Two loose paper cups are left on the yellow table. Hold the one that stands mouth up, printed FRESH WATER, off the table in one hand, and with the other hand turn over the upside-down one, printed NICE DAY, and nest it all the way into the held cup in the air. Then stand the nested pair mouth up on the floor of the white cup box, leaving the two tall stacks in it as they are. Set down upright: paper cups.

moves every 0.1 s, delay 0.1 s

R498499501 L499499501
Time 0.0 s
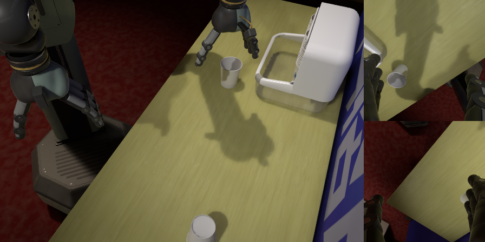C550 R441619351500600500594500534126t500425645i523574647m500574647r477574647e374549392 L531631417501600500406501466126t500576645i523426647m500426647r477426647e501545487

R498502501 L499501501
R498509501e503511500 L498508501e501510498
R499518501e503520500 L498517500e501518498
R499524501e502524499 L499524500e502523498
R499523501e501523498 L499523500e502522498
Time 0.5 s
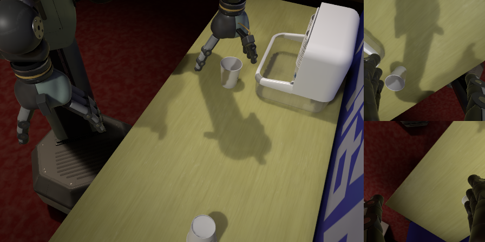C550 R441625351499600501594500534126t500425645i523574647m500574647r477574647e374553391 L531636417501600500406500466126t500576645i523426647m500426647r477426647e502549487

R498522501e501523498 L498522501e501522498
R498519501e502522501 L498518501e500520498
R498517501e503521502 L499516501e499520498
R498512501e505519505 L499511501e498517498
hold
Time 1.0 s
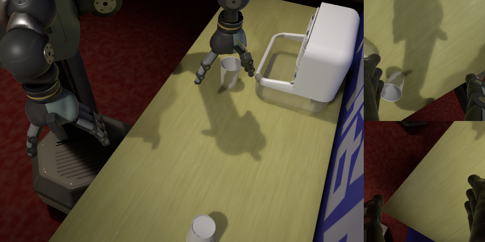C550 R441637351499600501594500534126t500425645i523574647m500574647r477574647e374566391 L531648417500600500406500466126t500576645i523426647m500426647r477426647e502562487

hold
hold
hold
hold
Li500499500r500499500
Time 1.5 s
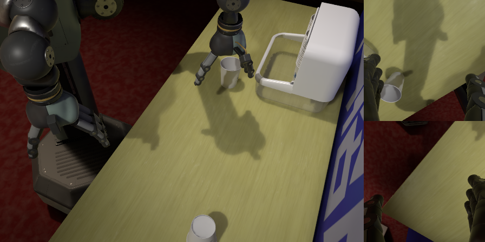C550 R441637351499600501594500534126t500425645i523574647m500574647r477574647e374566392 L531648417500600500406500466126t500576645i523426647m500426647r477426647e502562487

Li500494497r500494497
Li500484492r500484492
Li500480488r500480488
Li500482489r500482489
Li500487491r500487491
Li500492494r500492494
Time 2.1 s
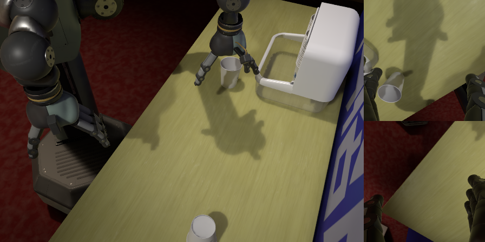C550 R441637351499600501594500534126t500425645i523574647m500574647r477574647e374566392 L531648417500600500406500466126t500576645i523405635m500426647r477405635e502562487

Li500494495r500494495
hold
Ri500501500r500501500
Ri500507497r500507497
Ri500516492r500516492
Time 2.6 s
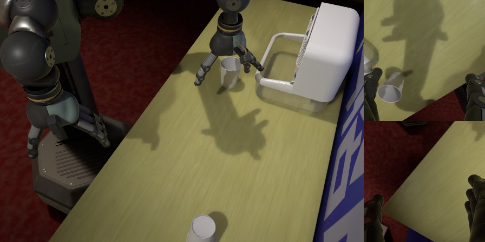C550 R441637351499600501594500534126t500425645i523575646m500574647r477575646e374566392 L531648417501600500406500466126t500576645i523398629m500426647r477398629e502562487

Ri500518490r500518490
Ri500520487r500520487
Ri500515490r500515490
Ri500510492r500510492
Ri500505496r500505496
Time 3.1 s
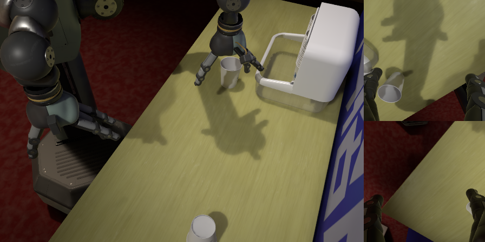C550 R441637351499600501594500534126t500424645i523600631m500574647r477600631e374566392 L531648417501600500406500466126t500576645i523398629m500426647r477398629e502562487

Ri500502498r500502498
R500500500499499499500t500503500m500498500 L499500502500498500500t500498500m500503500
R506504498497497498500t500506500i500502498m500494500r500502498 L501501506502492501500t500494500m500506500
R511508496494495497500t500509500m500491500 L503502512503484503500t500491500m500509500
R517512493491492495500t500510500m500490500 L505504517505477505500t500490500m500510500
R522514491489490494500m500499500e498504494 L506505521506472506500m500502500e502502494
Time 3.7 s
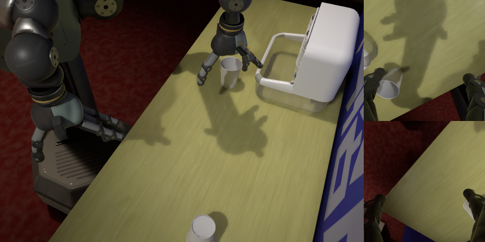C550 R445640349503600494592500539117t500432645i523601631m500566647r477601631e373568390 L532649421497600503413499451117t500569645i523398629m500434647r477398629e503563487

R523516491488489493500t500509502i500500499m500484502r500500499 L506505522507470506500t500491502i500503502m500517503r500503502e500500494
R522515491488489493500t500497499i500502498m500499499r500502498 L506505522506470506500t500503500i500499500m500501500r500499500e502502496
R523515490489489492500t500499499m500498499 L506505522505469507500t500501499m500502499e502503499
R523515490489489492500t500500499m500503499 L507505522505470507500t500499499m500497498e503504501
R522515491489489492500t500503500m500500499 L507505523504470507500e504504505
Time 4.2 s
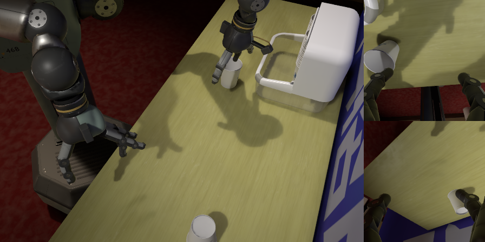C550 R458648344518595476582499557106t500436645i523599632m500559647r477599632e373571386 L536652432481598507453497412106t500565646i523398629m500441647r477398629e503564487

R522515491489489491500t500514502i500501499m500478501r500501499 L506506523503470508500t500491501i500502502m500513501r500502502e505507510
R522516490490489491500t500502500i500503497m500500499r500503497 L506505523502470509500t500499500i500500501m500499500r500500501e505509514
R522516489490490491500t500500499i500504496m500504499r500504496 L506505523501470509500t500499499m500498499e505511519
R522516489491490490500i500504496r500504496 L506505523500470508500m500494499e504512525
R522516490491489490500 L506506524499471508500t500501499e505517532
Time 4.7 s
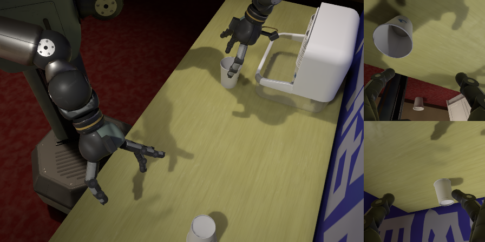C550 R472657338538586465569499572098t500441646i523599632m500556647r477599632e372577380 L540656444464593494509498400100t500560645i523398630m500443647r477398630e506569498

R522516489491489489500m500502500 L505505524498470508500i500499499r500499499e502518536
R522516489492489489500 L506505524497470508500i500498498r500498498e498520541
R521517489492489489500 L505505524496470507500e495526546
R521516489492489488500e498531481 L505505523495471506500e491528547
R521517489493489488500e495540477 L504505523495471506500e486528547
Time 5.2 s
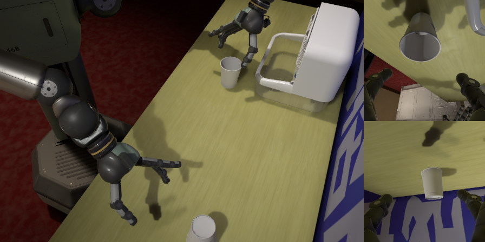C550 R485666332561571463553499585102t500440645i523598633m500559646r477598633e372588372 L543659457462586467562497421101t500560645i523399631m500442647r477399631e503581522

R520515488494490489500e497539481 L504505521495472506500e483528544
R518514489494491490500 L503504518495475505500
R515512491495492491500e502531491 L503504517496478504500
R511508495496494493500e500526493 L502502513497484503500
R507506496497496495500e500521495 L501501509498489502500
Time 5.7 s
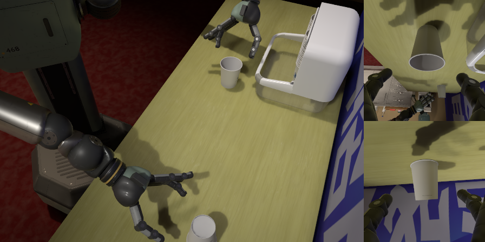C550 R496673326578555468538500592102t500440645i523598633m500559646r477598633e371605365 L546662467475579444591499458101t500561645i523399631m500442647r477399631e493595542

R503503498e501512498 L500500505499494501500
R500500499500499499500e501505500
Re501503500
hold
hold
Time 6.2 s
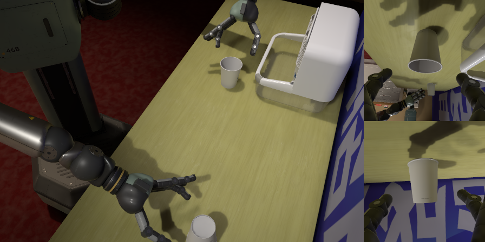C550 R498674326580551470535500594102t500440645i523598633m500559646r477598633e370608365 L547663468478578441594500465101t500561645i523399631m500442647r477399631e492596544

hold
hold
R498499501 L498498501
hold
L498498501
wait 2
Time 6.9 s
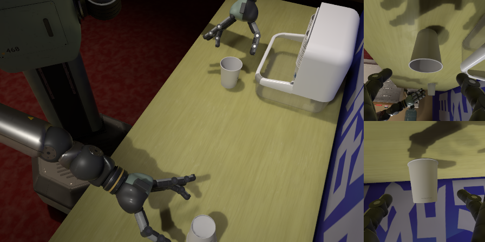C550 R497674326580551470535500594102t500440645i523598633m500559646r477598633e370608365 L546662468478578441594500465101t500561645i523399631m500442647r477399631e491596544

R505505499t500503500m500497500 L497505496t500497500i500498498m500502500r500498498
R512512496t500506500m500494500 L496513492t500495500m500505500
R518517494e521527509 L495518488t500495500
R520517493m500494500e523532511 L495520487t500496500m500505500
R519515493m500494500 L494517487m500505500
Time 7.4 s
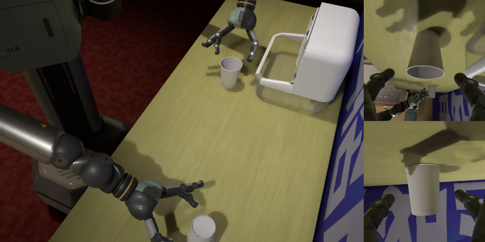C550 R505681323580552470535500594091t500445645i523598633m500554646r477598633e378618368 L545670464478578441594500465092t500556645i523400631m500446647r477400631e493600544

R516512494m500494500 L494513488t500498500m500505500
R512508496t500502500m500494500 L494509491t500497500m500505500
R508505497t500504500m500494500e514519513 L496506493t500496500m500505500
R503502499t500504500m500494500 Lt500496500m500505500
R500500501t500504500m500494500 L498500499t500496500m500505500
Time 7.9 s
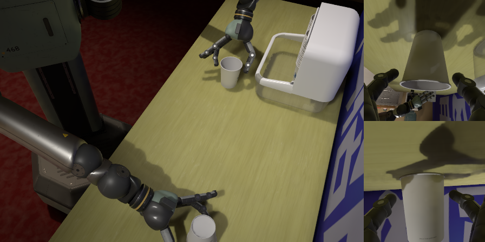C550 R511686321580552470535500594080t500447645i523598633m500545646r477598633e386628374 L543675459478578441594500465082t500553645i523400631m500453646r477400631e495604544

Rt500504500m500495500 Lt500496500m500505500
Rt500504500m500495500 Lt500496500m500505500
Rt500504500m500495500 Lt500496500m500505500
Rt500505500m500495500 Lt500496500m500505500
Rm500495500 Lt500496500m500505500
